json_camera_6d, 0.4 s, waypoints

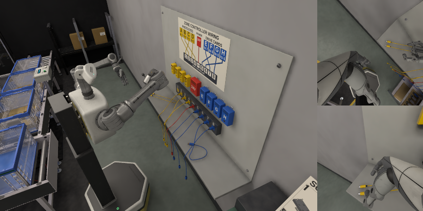R -61 -177 1811, -30 37 88, 83 -36 44, 32, tips 14 17 123, 16 84 125, 7 47 80, -11 43 71. L -313 -234 1791, 37 80 -48, -22 -42 -88, 104, tips 9 10 133, 25 -112 135, 6 -113 135, -11 -113 131. Base. Camera 1856, -10 -79 -60
{"right": {"position": [-0.061, -0.177, 1.811], "rotation": [-0.474, -0.858, 0.198, 0.826, -0.356, 0.437], "gripper": 0.032, "thumb": [0.014, 0.017, 0.123], "index": [0.016, 0.084, 0.125], "middle": [0.007, 0.047, 0.080], "ring": [-0.011, 0.043, 0.071]}, "left": {"position": [-0.313, -0.234, 1.791], "rotation": [0.903, -0.429, -0.024, -0.223, -0.421, -0.879], "gripper": 0.104, "thumb": [0.009, 0.010, 0.133], "index": [0.025, -0.112, 0.135], "middle": [0.006, -0.113, 0.135], "ring": [-0.011, -0.113, 0.131]}, "base": [0.000, 0.000, 0.000]}

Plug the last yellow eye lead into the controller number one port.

{"right": {"position": [-0.050, -0.119, 1.874], "rotation": [-0.682, -0.723, 0.108, 0.637, -0.515, 0.574], "gripper": 0.032, "thumb": [0.014, 0.017, 0.123], "index": [0.016, 0.083, 0.125], "middle": [0.006, 0.047, 0.080], "ring": [-0.011, 0.044, 0.070]}, "left": {"position": [-0.313, -0.234, 1.791], "rotation": [0.903, -0.429, -0.024, -0.223, -0.421, -0.879], "gripper": 0.104, "thumb": [0.009, 0.010, 0.133], "index": [0.025, -0.112, 0.135], "middle": [0.007, -0.113, 0.135], "ring": [-0.011, -0.113, 0.131]}, "base": [0.000, 0.000, 0.001]}
